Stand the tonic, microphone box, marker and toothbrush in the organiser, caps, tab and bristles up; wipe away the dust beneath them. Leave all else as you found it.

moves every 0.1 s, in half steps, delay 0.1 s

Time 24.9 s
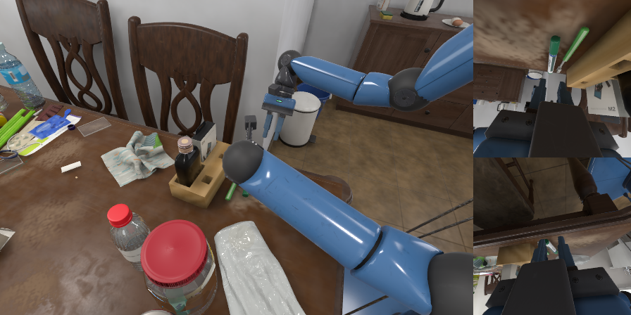C546 R531628391479581446594501465024e602569370 L513620353513574566403496524025e567573264

L504542508499498496500
L504524506500500500500
hold
hold
hold
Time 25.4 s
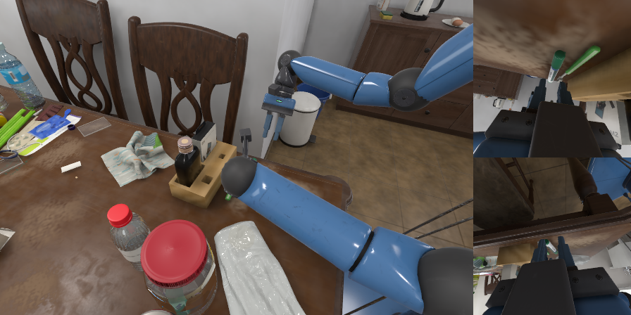C546 R531628391479581446594501465024e602569370 L514628355515573566402500521025e566572265

hold
L499508504
L499516508
L503518511
L503520511502500501500
L503524511
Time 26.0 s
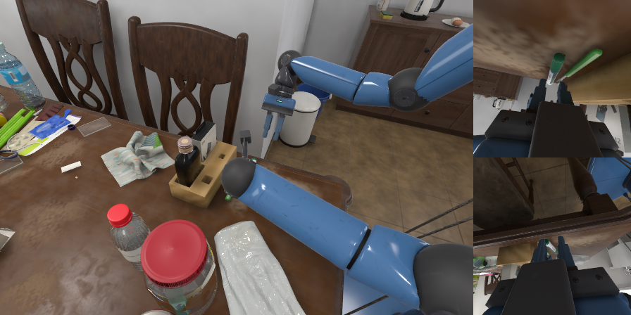C546 R531628391479581446594501465024e602569370 L514631356515573566402500522025e565571267

L504526514
L504522512
L502516507
L501508503
hold
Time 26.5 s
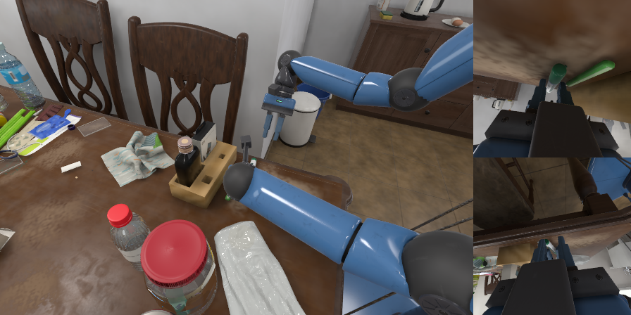C546 R531628391479581446594501465024e602569370 L514637359515573567402500522025e563570269

hold
L500498500500500500474
hold
hold
hold
hold
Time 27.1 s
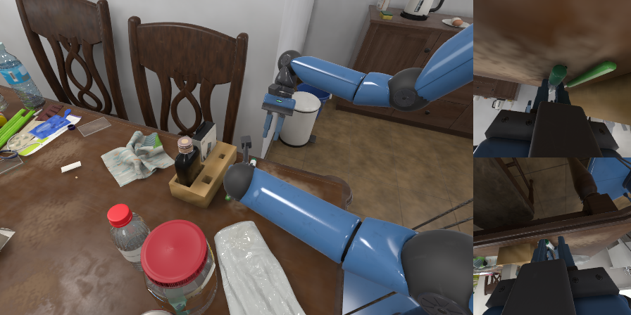C546 R531628391479581446594501465024e602569370 L515637360515573567402500522017e563570270

hold
L498480499
L497460497499502504500
L492448493496510518500
L486446491494518530500
L479444489490524541500
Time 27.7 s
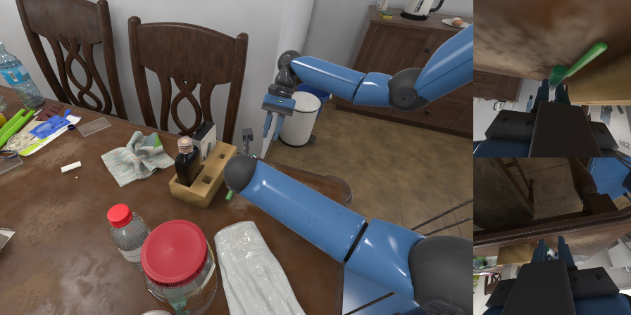C546 R531628391479581446594501465024e602569370 L513630359512575565403494525016e565571268

L473446485487530551500
L470448483486532554500
L470450483484534554500
L472456484482536555500
L472460484478536554500
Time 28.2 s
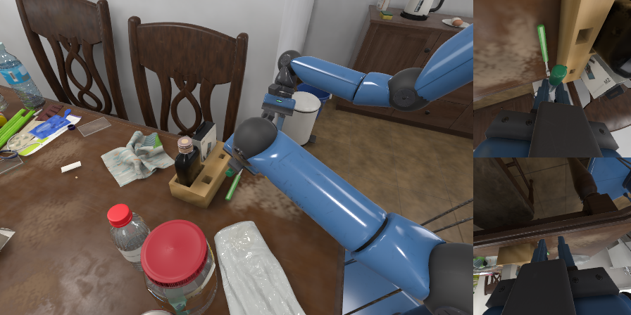C546 R531628391479581446594501465024e602569370 L506615355492583555426458553016e568572267

L473464487476536551500
L472466489475534551500
L475470487473534550500
L475474487471536549500
L473476487469536549500
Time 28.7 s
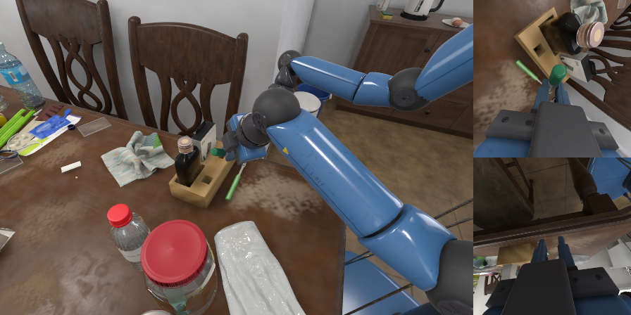C546 R531628391479581446594501465024e602569370 L498605351466584542476449582016e570573268

L470476488469536549500
L470480488468534546500
L468488487466534545500
L468498487468530540500
L470510488472524533500
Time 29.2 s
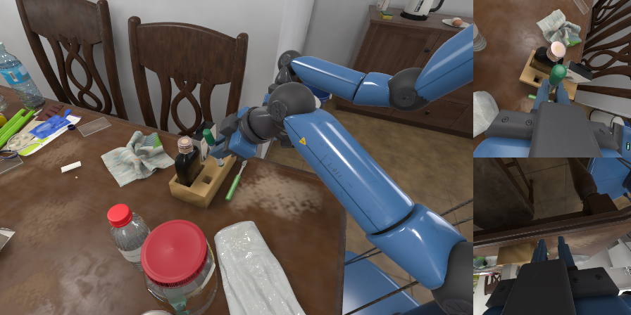C546 R531628391479581446594501465024e602569370 L490599347442575533525478594016e573573267

L479522493480516523500
L489528496489508513500
L496518499
L500504500499500502500
hold
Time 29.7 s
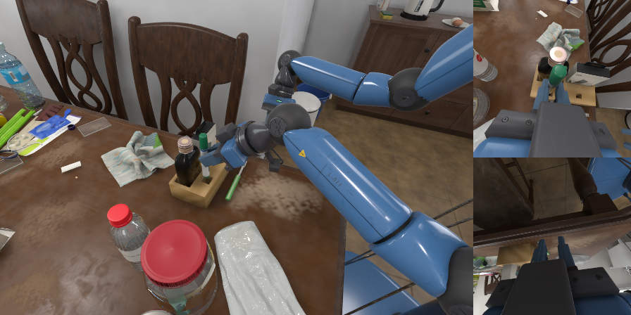C546 R531628391479581446594501465024e602569370 L485605345433568529540500592016e574574266

hold
L502506501499500497500
L502514501499500496500
L503520499
L501522498
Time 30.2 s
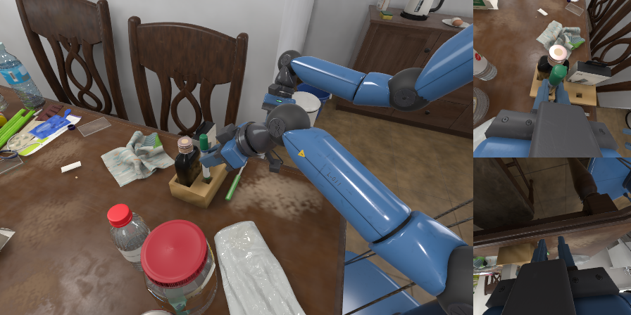C546 R531628391479581446594501465024e602569370 L485606346434569529540500592016e574574267

L500526500
L500532500
L500536500
L502540501
L503534499
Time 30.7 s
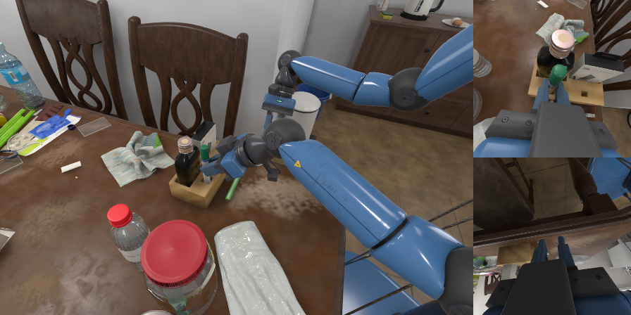C546 R531628391479581446594501465024e602569370 L485614346434569529540500592016e574574266

L501526498
L500514500
hold
hold
hold
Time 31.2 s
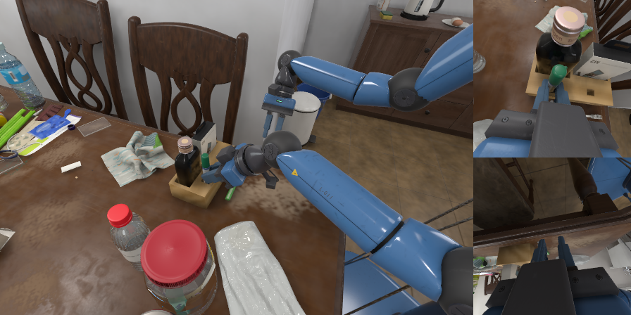C546 R531628391479581446594501465024e602569370 L485620346434569529540499592016e574574266

L501500498500500500513
hold
hold
hold
hold
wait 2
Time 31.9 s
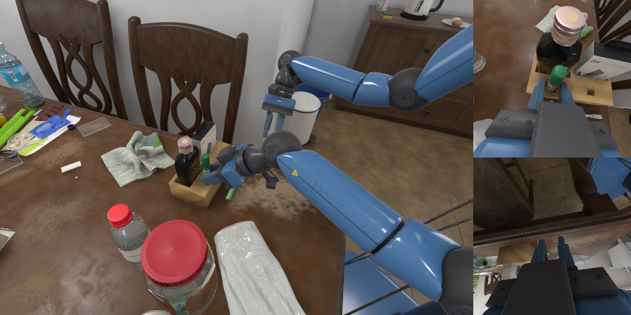C546 R531628391479581446594501465024e602569370 L485620345434569529540499592029e574574266

hold
R492496485 L514484496
R481492468 L527470490
R468484449 L538460481500502500500
R456478435 L544456477500504500500
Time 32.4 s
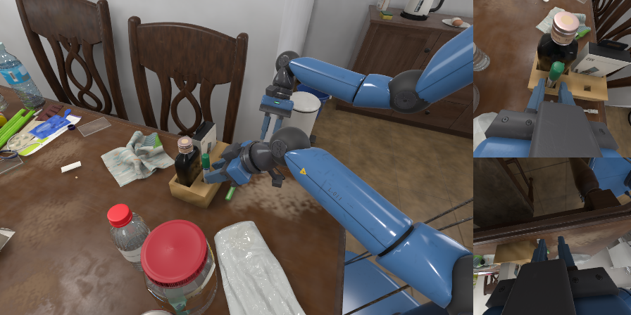C546 R528627386479581446594501465024e602570369 L489616344434569529540499592029e576575264

R447470425497500501500 L534468474498514499500
R441468423 L522484472498526499500
R437474430 L516494465498540499500
R440486440500498500500 L515498461500548500500
R452510454 L515498456502552501500
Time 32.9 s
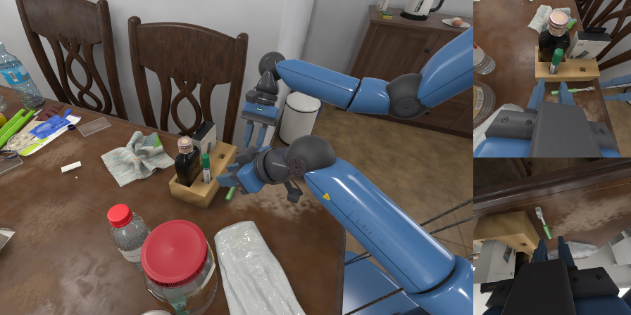C546 R512620367479581445594500466024e596569362 L497610336444570543561500579029e584578253

R467532468498500499500 L518498453502552501500
R482540479 L524498442502550501500
R493536489500500500500 L527500437500546500500
R499522496 L527500446500538500500
L520502458500526500500
